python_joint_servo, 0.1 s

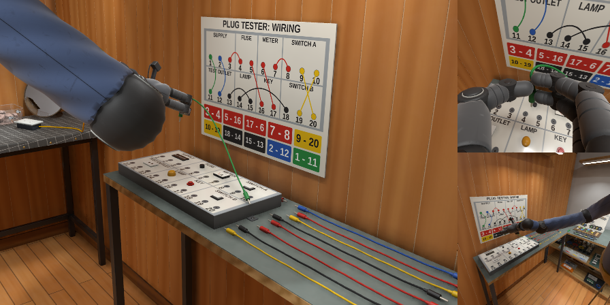R joints 48 25 -86 106 23 -60 141, 819 144 247, 84 32 -43, 37 -93 3, 0, tips 0 -12 158, 15 5 160, -15 12 160. Torso joints 930. Base. Camera 244 -1148 546, 47 83 -30, 87 -49 1
arm.servo_j([0.834, 0.430, -1.497, 1.855, 0.405, -1.043, 2.453])
arm.gripper.move(0.000)
arm.move_thumb(0.000, -0.012, 0.158)
arm.move_index(0.015, 0.005, 0.160)
arm.move_middle(-0.015, 0.012, 0.160)
torso.move(0.930)
base.move(0.000, 0.000, 0.000)

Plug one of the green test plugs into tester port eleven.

arm.servo_j([0.841, 0.420, -1.585, 1.874, 0.514, -0.894, 2.369])
arm.move_thumb(0.000, -0.007, 0.155)
arm.move_index(0.015, 0.001, 0.157)
arm.move_middle(-0.015, 0.007, 0.158)
torso.move(0.929)
